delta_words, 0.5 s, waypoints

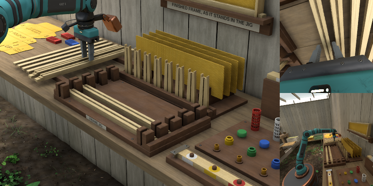R -224 669 1769, 0 100 0, -65 0 76, 38. Base. Camera 1550, -1 43 90, 100 2 0

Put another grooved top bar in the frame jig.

R down 26 away 1 B500500500
